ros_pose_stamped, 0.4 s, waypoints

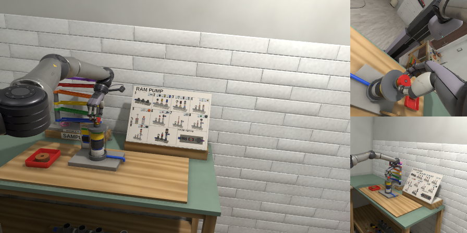R 471 -356 228, 0 -1 -100, -76 65 -1, 26, tips 13 21 104, 20 59 106, 5 61 105, -8 35 48. Base. Camera -521 -266 611, 85 -40 -34, -40 -91 9
pose: {position: {x: 0.4714, y: -0.3564, z: 0.2284}, orientation: {x: 0.417, y: -0.909, z: 0.005, w: 0.000}}
gripper: {position: 0.0261}
thumb: {thumb_x: 0.0126, thumb_y: 0.0213, thumb_z: 0.1043}
index: {index_x: 0.0205, index_y: 0.0590, index_z: 0.1055}
middle: {middle_x: 0.0053, middle_y: 0.0610, middle_z: 0.1054}
ring: {ring_x: -0.0084, ring_y: 0.0346, ring_z: 0.0482}
base: {forward: 0.0000, left: 0.0000, turn_left: 0.000}

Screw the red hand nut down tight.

pose: {position: {x: 0.4731, y: -0.3546, z: 0.2276}, orientation: {x: -0.116, y: -0.993, z: -0.001, w: -0.001}}
gripper: {position: 0.0123}
thumb: {thumb_x: 0.0135, thumb_y: 0.0344, thumb_z: 0.1007}
index: {index_x: 0.0191, index_y: 0.0502, index_z: 0.1032}
middle: {middle_x: 0.0051, middle_y: 0.0514, middle_z: 0.1027}
ring: {ring_x: -0.0083, ring_y: 0.0347, ring_z: 0.0477}
base: {forward: 0.0000, left: 0.0001, turn_left: 0.000}
